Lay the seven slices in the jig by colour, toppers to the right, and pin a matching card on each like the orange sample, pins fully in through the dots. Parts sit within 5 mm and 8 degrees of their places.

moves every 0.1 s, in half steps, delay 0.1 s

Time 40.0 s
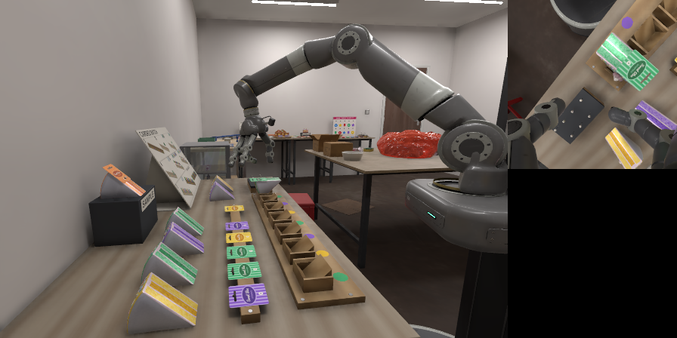C511 R507537495518598493429508430062t500447676i530625657m500532661r470625657e573448443

R511526526506532509500t500512485m500487500
R511530520506534509500t500512488m500495500
R508532517506534509500t500509492m500495500
R505534511506532509500t500507497
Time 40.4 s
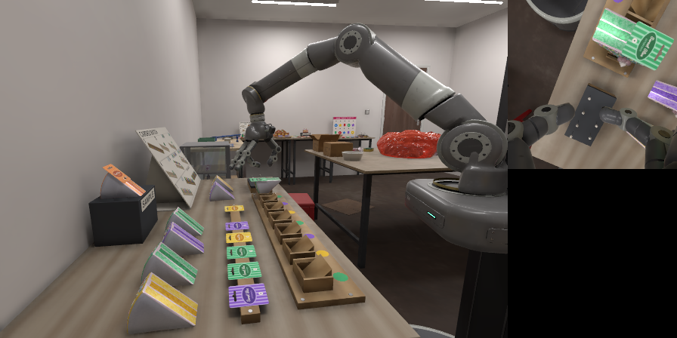C511 R509544502509599494411505454031t500465660i530625657m500520661r470625657e575447444

R504536509506532509500t500505500m500497500
R505534505506530509500t500505501
R503530503506528509500t500507500
R502524501506522507500t500506500
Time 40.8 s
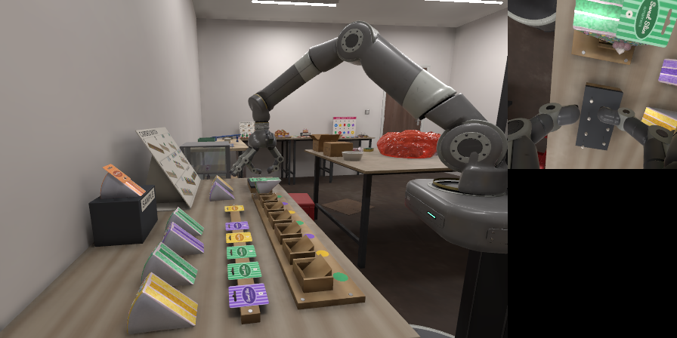C511 R510552503502600497403501478022t500472658i530625657m500517660r470625657e576446444

R502518500503514503500t500506500
R500508500t500505500
R500504500500502502500t500500499m500499499
Rt500500499i500497503m500498499r500497503
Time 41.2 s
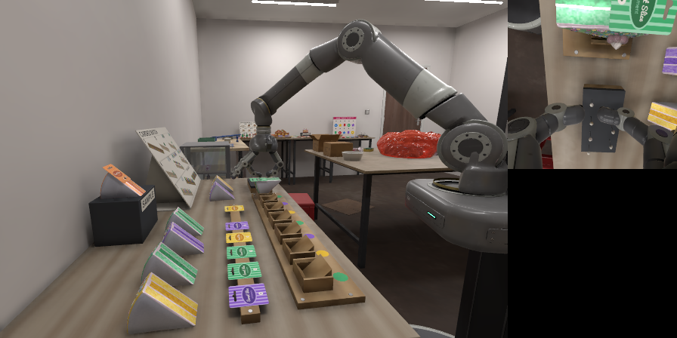C511 R510555504499600499401499487015t500478658i530625657m500517660r470625657e577445443

Rt500502500i500501500m500500499r500501500
Rt500502499i500498501m500499499r500498501
Ri500498502r500498502
R500500500t500502500i500502498m500501501r500502498
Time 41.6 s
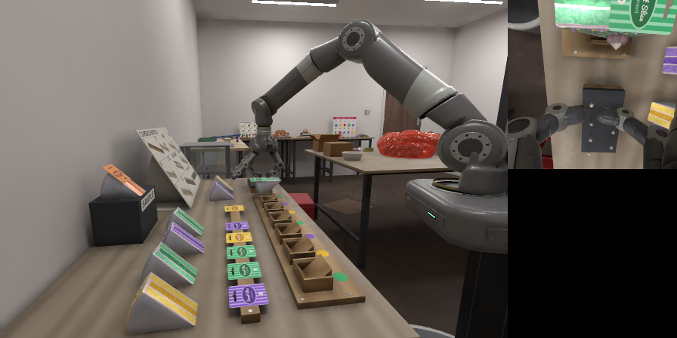C511 R510556504499600499401498487013t500479657i530622660m500516659r470622659e577445443

R498506499
R498514499i500504496r500504496
R500516500
R500514500i500504497r500503497
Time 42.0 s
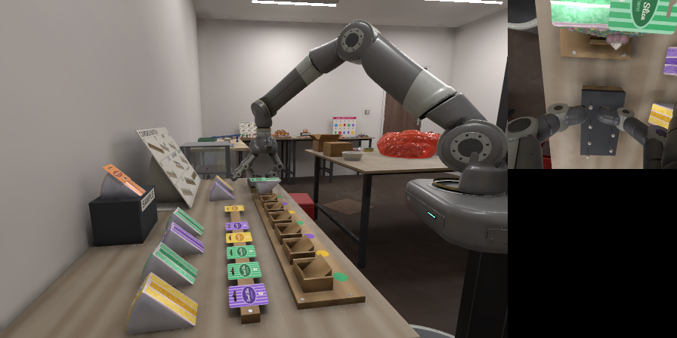C511 R510558503499600499401499487013t500481658i530622659m500517660r470622659e576445443

R500508500r500504496
Ri500502498
hold
hold
Rt500505500m500495500r500503497
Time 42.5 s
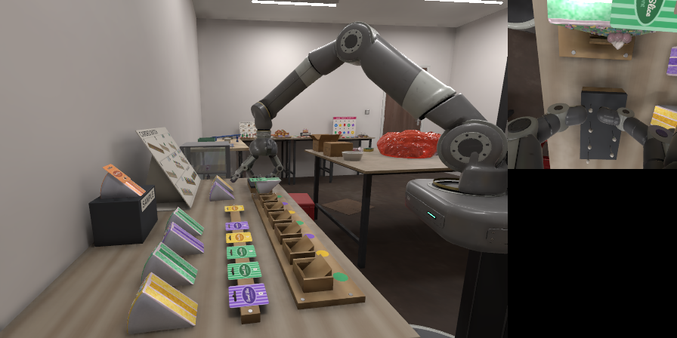C511 R510559503499600499401498487012t500481658i530625657m500517660r470622660e576446444

hold
Rm500495500
Rt500504500m500495500
Rt500504500m500495500
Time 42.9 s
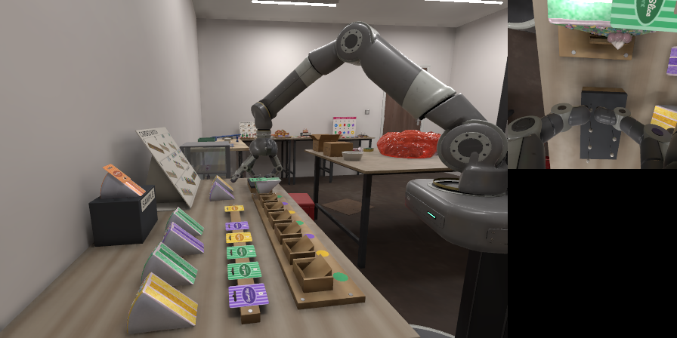C511 R510559504499600499401498487003t500485658i530624657m500512660r470621660e576446444

Rt500504500m500496500
R500488500t500501500m500499500
R500466500t500500499i500498502m500497498r500502498
R500450484i500494505r500500499
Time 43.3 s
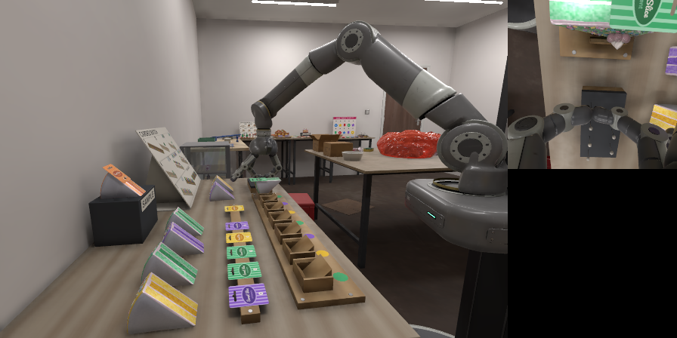C511 R510557504499600499401498487000t500488658i530624657m500509661r470621660e576446444

R499446455t500502499m500496498r500499501
R498448433t500502499i500495504m500497499
R499454420i500495504r500501499
R498460416i500495504
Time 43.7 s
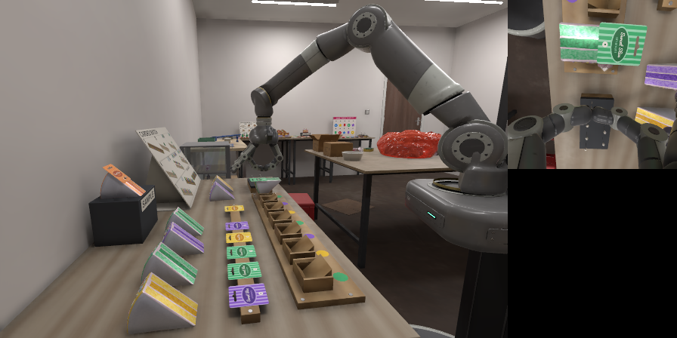C511 R510545493498600500401498487000t500487658i530618662m500508660r470619662e581439436

R498466418
R499480430r500498501
R497496447r500497502
R498504467i500499500r500496503
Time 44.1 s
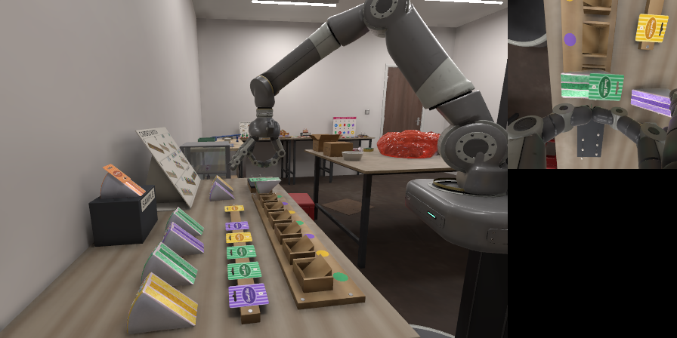C511 R509540476498600500401498487000t500487658i530614666m500508660r470617663e586432426

R499508486
R499506496
R500504498
hold
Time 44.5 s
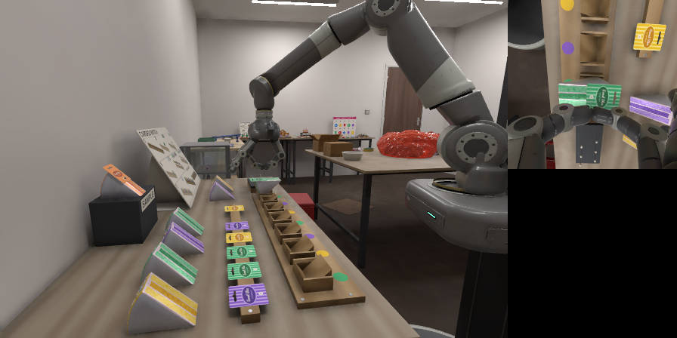C511 R509541473499600500401498487000t500487658i530613666m500508660r470614666e586431425

R500500500
hold
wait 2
R501506498
R501514498
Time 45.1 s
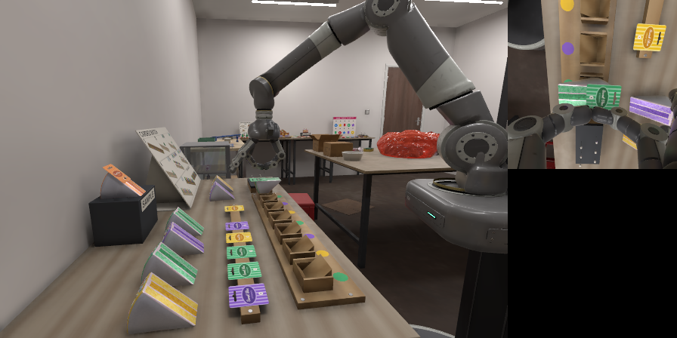C511 R509541473498600499401498487000t500487658i530613666m500508660r470614666e586431425

R501514498
R500512500
R500512500
R498512499
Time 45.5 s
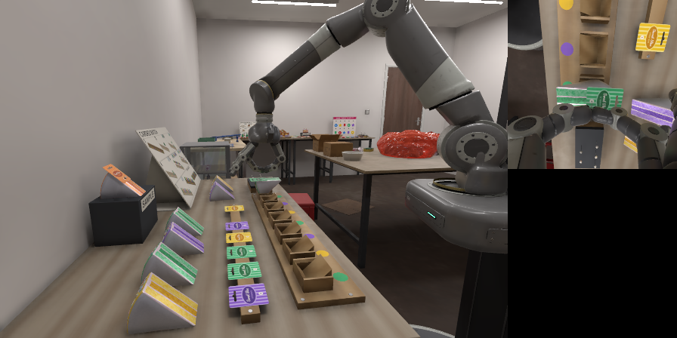C511 R509544472499600499401498487000t500487658i530613666m500508660r470614666e585432425

hold
hold
R500502500
hold
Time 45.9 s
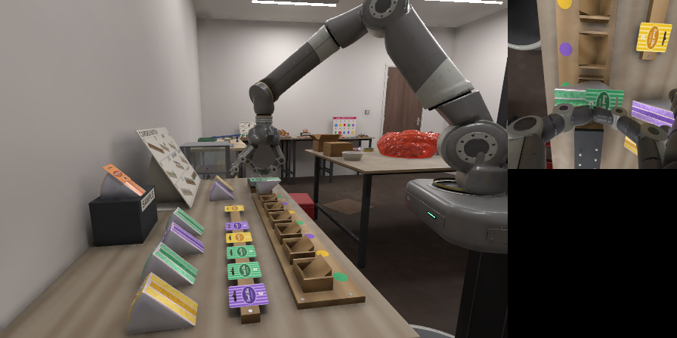C511 R509545472499600499401499487000t500487658i530613666m500508660r470614666e585432425

hold
hold
R500506500
R500512502
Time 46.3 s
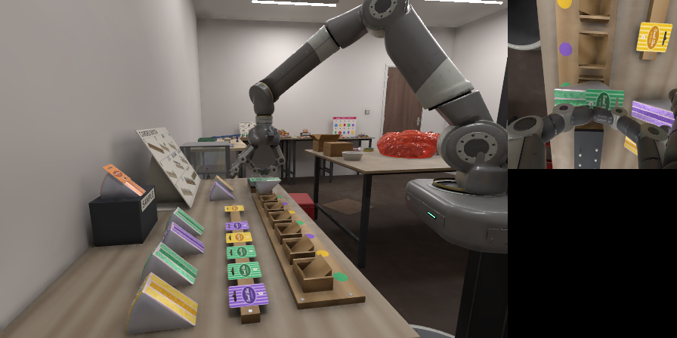C511 R509546472498600499401498487000t500487658i530613666m500508660r470614666e585432426

R500510502
R500504500
hold
hold
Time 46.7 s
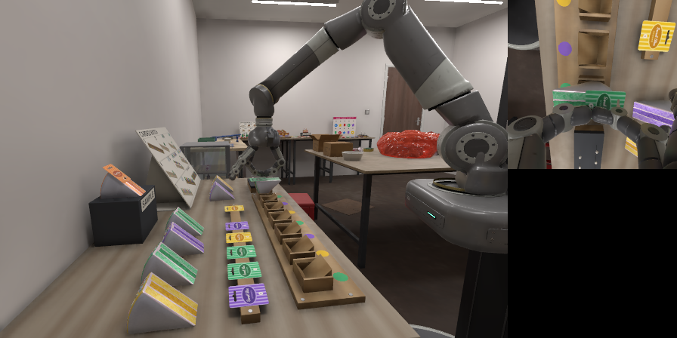C511 R509547472499600499401498487000t500487658i530613666m500508660r470614666e584432426

R500504500
R500508500
R500512500
R500512500
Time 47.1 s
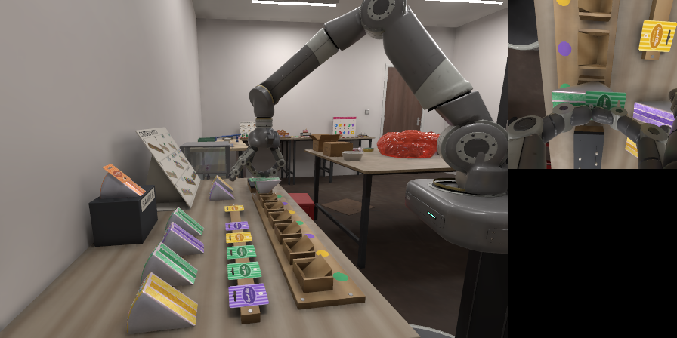C511 R509548472499600499401498487000t500487658i530613666m500508660r470614666e584433426

R500508500
hold
R500500500
R500498500
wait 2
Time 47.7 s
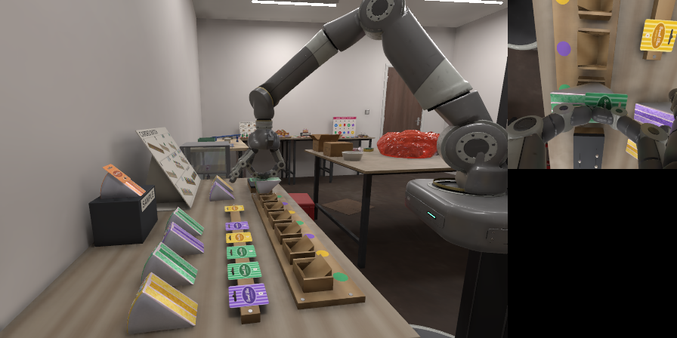C511 R509549472499600499401498487000t500487658i530613666m500508660r470614666e583433426

Rt500501499m500498499r500499500
Rt500501500m500499500r500499500
Rt500499500m500501500r500501500
Rt500498500m500502500
Rt500495500i500501499m500506500r500501499
Rt500494500i500506496m500508500r500505496
Rt500496500i500508494r500509493
